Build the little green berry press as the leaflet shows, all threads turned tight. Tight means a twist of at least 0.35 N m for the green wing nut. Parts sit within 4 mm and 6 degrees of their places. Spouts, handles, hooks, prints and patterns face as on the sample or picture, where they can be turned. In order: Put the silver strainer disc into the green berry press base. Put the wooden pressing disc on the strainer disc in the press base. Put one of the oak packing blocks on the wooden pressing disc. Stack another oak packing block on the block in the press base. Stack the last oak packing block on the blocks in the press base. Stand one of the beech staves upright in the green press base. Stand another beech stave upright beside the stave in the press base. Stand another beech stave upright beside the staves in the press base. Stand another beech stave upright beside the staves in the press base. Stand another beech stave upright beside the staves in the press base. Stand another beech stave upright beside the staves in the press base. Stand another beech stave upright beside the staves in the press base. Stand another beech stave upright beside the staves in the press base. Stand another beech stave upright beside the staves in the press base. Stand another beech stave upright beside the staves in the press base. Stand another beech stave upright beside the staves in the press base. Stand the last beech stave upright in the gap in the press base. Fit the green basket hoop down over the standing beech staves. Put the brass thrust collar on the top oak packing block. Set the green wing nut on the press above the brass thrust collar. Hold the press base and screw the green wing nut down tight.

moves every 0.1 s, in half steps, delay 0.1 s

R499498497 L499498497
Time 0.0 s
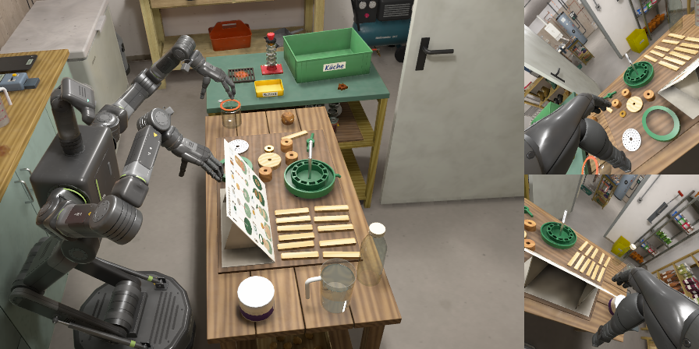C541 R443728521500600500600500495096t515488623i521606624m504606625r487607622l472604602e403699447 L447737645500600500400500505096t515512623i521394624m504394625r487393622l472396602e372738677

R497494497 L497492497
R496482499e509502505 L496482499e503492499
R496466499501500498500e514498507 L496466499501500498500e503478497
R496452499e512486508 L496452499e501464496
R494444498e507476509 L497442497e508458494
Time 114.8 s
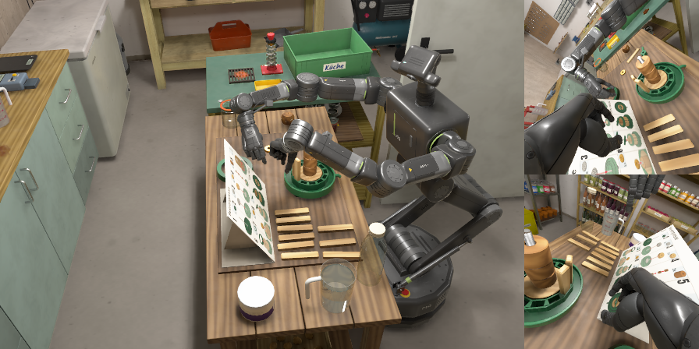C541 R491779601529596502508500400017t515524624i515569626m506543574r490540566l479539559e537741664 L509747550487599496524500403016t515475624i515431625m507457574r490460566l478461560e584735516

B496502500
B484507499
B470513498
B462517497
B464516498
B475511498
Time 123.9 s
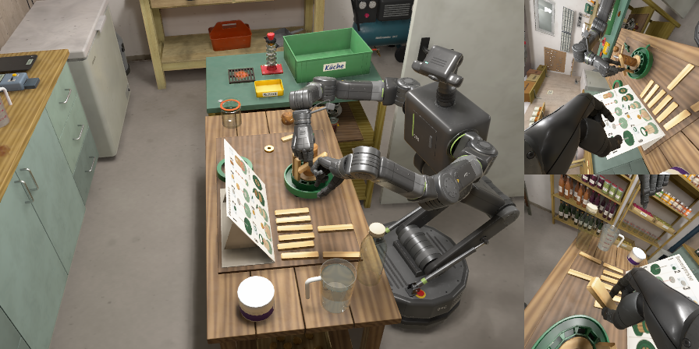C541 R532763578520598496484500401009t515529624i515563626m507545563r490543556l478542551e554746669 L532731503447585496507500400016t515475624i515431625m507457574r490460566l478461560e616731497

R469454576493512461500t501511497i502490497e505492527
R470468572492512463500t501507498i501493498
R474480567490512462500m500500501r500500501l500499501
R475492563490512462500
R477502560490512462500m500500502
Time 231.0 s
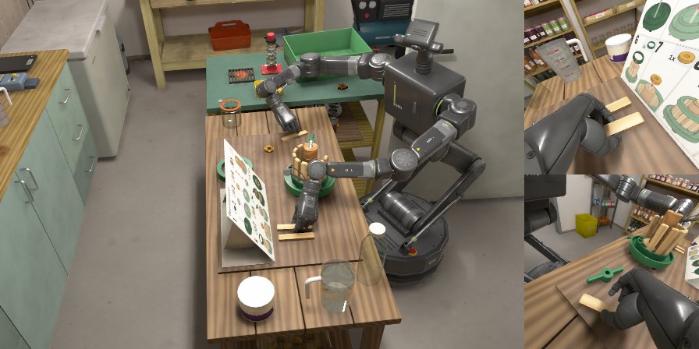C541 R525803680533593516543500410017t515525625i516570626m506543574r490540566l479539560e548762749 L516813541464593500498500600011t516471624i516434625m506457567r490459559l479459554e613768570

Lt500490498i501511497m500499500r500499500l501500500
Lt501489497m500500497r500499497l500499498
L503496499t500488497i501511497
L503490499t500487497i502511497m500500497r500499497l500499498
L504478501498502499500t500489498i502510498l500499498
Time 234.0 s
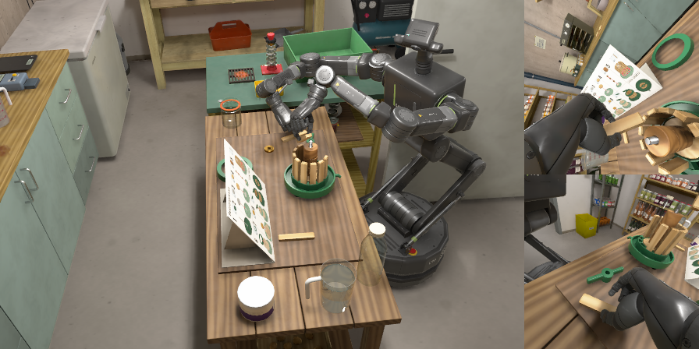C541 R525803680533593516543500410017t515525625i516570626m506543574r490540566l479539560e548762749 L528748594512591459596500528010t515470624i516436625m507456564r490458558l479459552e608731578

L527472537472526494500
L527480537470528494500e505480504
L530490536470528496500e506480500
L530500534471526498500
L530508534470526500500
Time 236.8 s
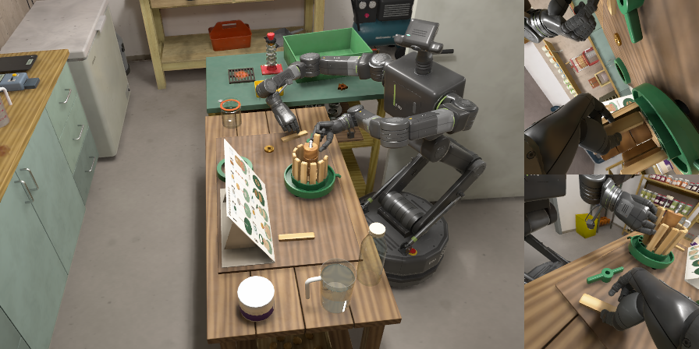C541 R525803680533593516543500410017t515525625i516570626m506543574r490540566l479539560e548762749 L543783618458525413590500456010t516471624i515436625m507456565r490458557l479459552e605740580

R504504499 L503500499
R504510499 L504502499t499494499r500500501l500500501
R504522501 L504506501
R502530501 L504508501
R503532499 L504510501
R503528499e502504501 L504510499
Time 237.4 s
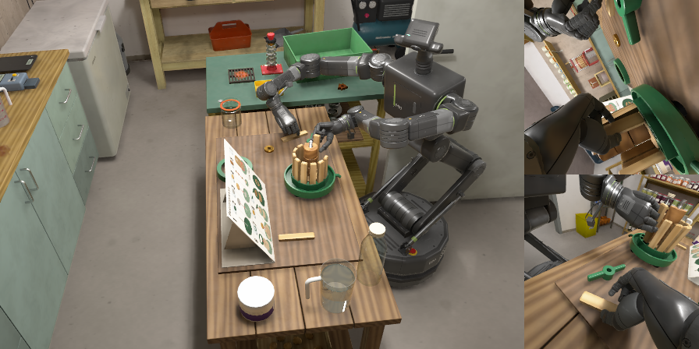C541 R525808681533593516543500410017t515525625i516570626m506543574r490540566l479539560e549763749 L543785619458525413590500456010t515471625i515436625m507456565r490458558l478459553e605741580

R503520499 L503508499
R502510501
R503502499 L502500501498500499500
hold
Rt499500500
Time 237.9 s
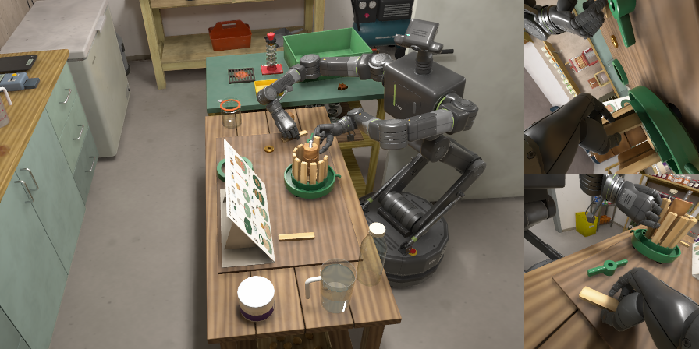C541 R525812680533593515543500410017t516525625i516570626m506543574r490540566l479539560e549764749 L543787619458525413590500456010t515471625i515436625m507456565r490458558l478459553e605742581

Ri499499499
hold
hold
Rt498500499
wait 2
Rt499504500i500496500 L503500499502500501500
L503504497504500499500
L501510496505500498500
Rt499505500i500496500 L499514496508500496500
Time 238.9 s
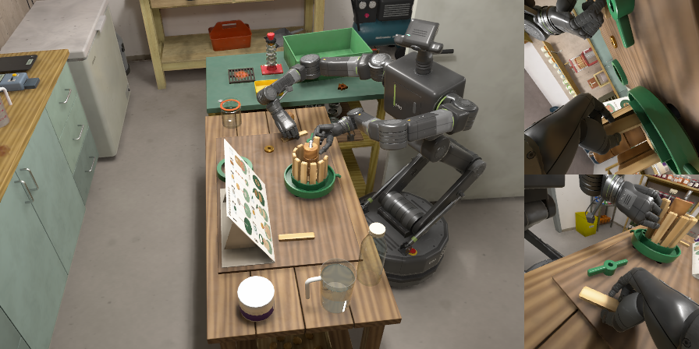C541 R525812680533593516543500410015t516525624i515566625m506543574r490540566l479539560e549764749 L543787619458525413590500457010t515471624i515436625m507456565r490458558l478459553e605742580

Rt499505500i500496500 L500518494508500496500
Rt499506500i500496500 L500518494508500496500
Rt499507499i500495500 L501514496505500498500
R504502499t499506498i500498499 L501508498505500498500
Rt500511497i501493498m500500498r500501498l500500498 L503502499
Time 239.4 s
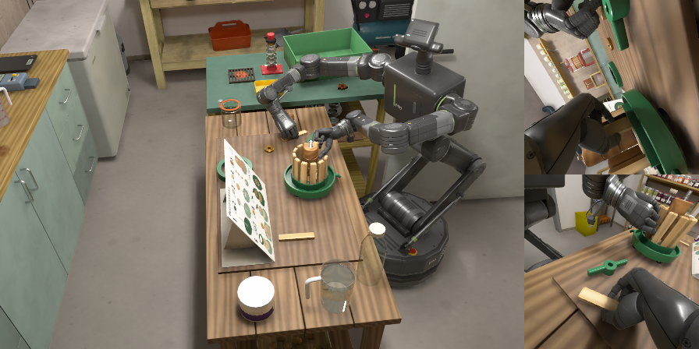C541 R525812681532593516543500410011t516526625i515562626m506543574r490540566l479539560e549764749 L543792617459532414590499457010t514470624i515436625m507456565r490458558l478459553e606746578

Rt500516495i502488495m500500497r500500497
Rt500517496i502487496l501500497
Rm500500497r500500497
Rm500500497r500500497l501501498
Rm500500497r500500497l500500498
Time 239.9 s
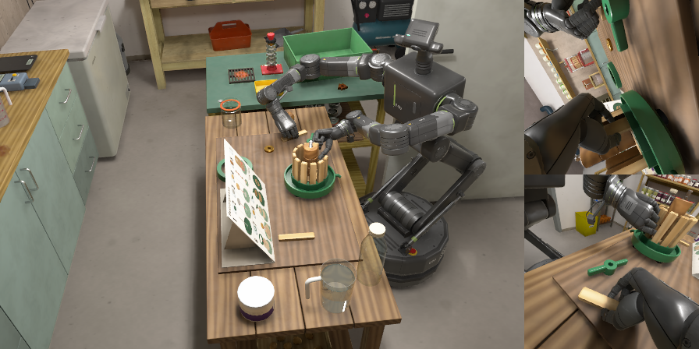C541 R525812681532593516543500410010t516527625i516561625m506543571r490540563l479539557e549764749 L543793617459533415590499457010t514470624i515436625m507456565r490458558l478459553e606746578

Rm500500497r500500497l500500498
hold
Rm500500497r500501497l500501498
Lt501497499i501503499
Rm500500497l500501498 Lt499500500i500501500
Lt500501500i500499500
Rm500501497r499501499l500501498 Lt500502500i500498500
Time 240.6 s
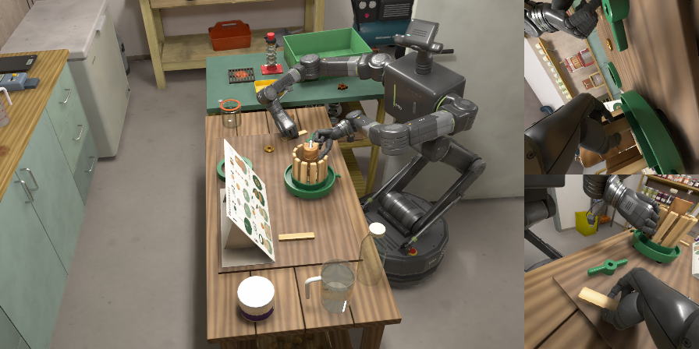C541 R525812681532593516543500410010t516527625i515561625m506544566r491541558l479541553e549764749 L543793617459533415590499457010t515471624i515435625m507456565r490458558l478459553e606746578

Lt500502500i500497500
Lt500502500
Rt501517495r500501499 Li500497500
Li500496500
hold
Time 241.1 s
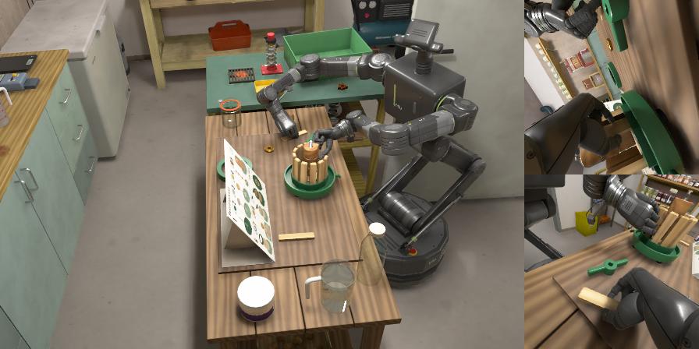C541 R525812681532593516543500410010t516527625i515561625m506545563r490542556l478542551e549764749 L543792617459533415590499457014t514474625i515434624m507456565r490458558l478459553e606746578

Li499496501
Li499496501
Li499495501
R504498499 L501498503i499495501
R504494499 L504496506
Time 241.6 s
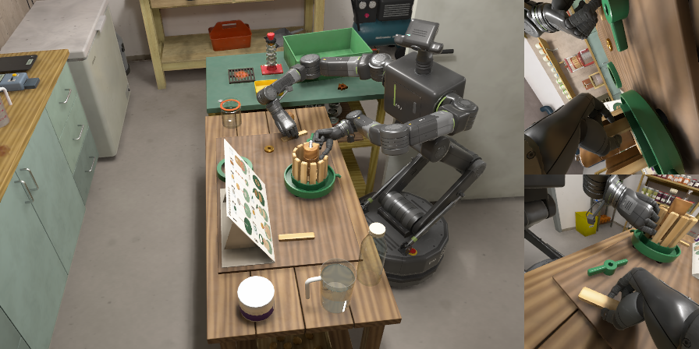C541 R525812681532593516543500410010t516528625i515561625m506545563r490542556l478542551e549764749 L543793617459533415590499457014t514474625i515434624m507456565r490458558l478459553e606746578

R505486498499502502500 L509492516i499494501
R504474495t500511497i501491497r500501500 L515484529e489492524
R507460492496502505500t500507498i501494498 L516468533502498501500t500501500i500499500m500500501r500500501l500500501e489484526
R512450485495502509500m500500501r500500501l500500501 L511446527504494499500t500502500i500503500m500501505r500500502l500501503e492474523
R516448478493502514500m500500502 L503426510508488496500i501503500m500500506l500501504
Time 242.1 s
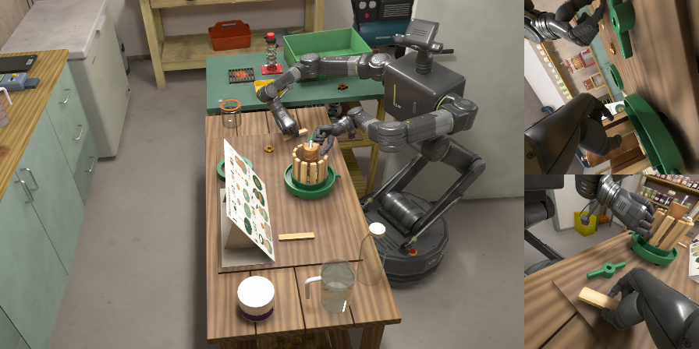C541 R526808680531594514542500409010t515529624i515562625m506545563r490543556l478542551e549763750 L545790622459533415590499457017t514474625i514428625m507456565r490458558l478459553e604744582

R520450469491504518500l500499502 L489408490510484495500t501501500m500500506r500503504l500500503
R522456461490506522500 L478406473517478495500m500500505r500502504l500500502
R524462456489506524500 L471416462521474495500m500500502r500501504l500500502
R526470456489506526500 L467430456523470495500m500500502r500499503
R527474454488506528500 L466440452523468495500r500500502e504476501
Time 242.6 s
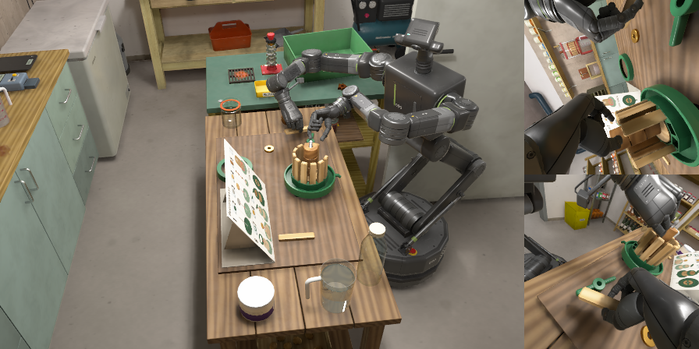C541 R529797672516598507539500408010t515528624i515563625m506545564r490542557l478541553e550759753 L542770620474544414596500471017t515476625i515431625m507457573r490460564l478460557e605736581

R526476456488506528500 L466446452525468496500l501501502
R526476456490506528500 L467446450524468498500
R529476455490506528500 L469452449525468501500
R529476453488506528500 L472460448525468502500
R529476455488506528500e497488497 L472474448525468502500
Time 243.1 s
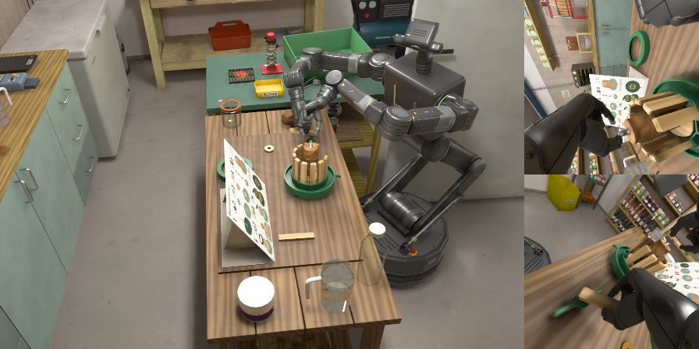C541 R534792660492600498534501406010t515528624i515563625m506545564r490542557l478541553e551757754 L534758608499562422600499499017t515476625i515431625m507457574r490460566l479461560e606732583

R527476454491508526500 L473488446524468504500e499488510
R527478454491508526500 L475502446524468504500e500480511
R527478454490506528500 L477510445524468509500e502482505
R529478455492506529500 L480520444524466509500e498498506
R527478454492506529500 L480530442524468511500
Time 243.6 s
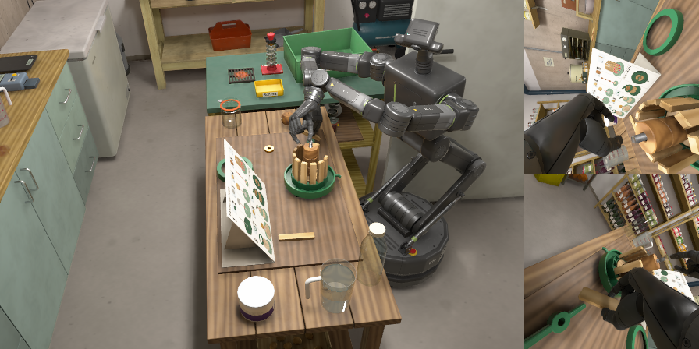C541 R540787649469595491529500404010t515528624i515563625m506545564r490542557l478541553e549755751 L527756596517578440596499527017t515476625i515431625m507457574r490460566l479461560e606729585

R524482462492504523500 L484526454518474509500
R514490479 L494516476
Rt501507499m500500501r500500501l501500500 L501500496
hold
hold
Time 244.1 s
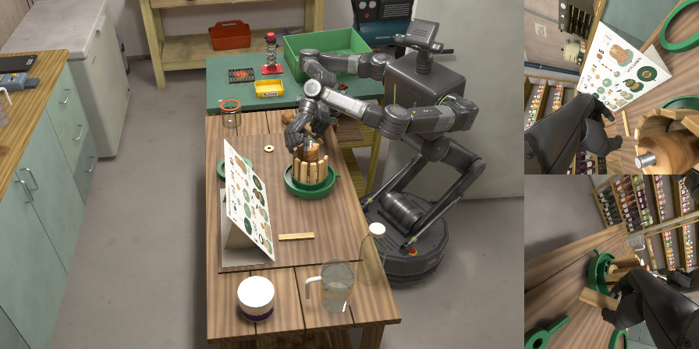C541 R543783641455588487526499403010t516528624i515563625m506545565r490542558l478541553e546754745 L524762588522586453590500543017t515476625i515431625m507457574r490460566l479461560e605731585

hold
L503498499502500501500
L503498499
R503498499
hold
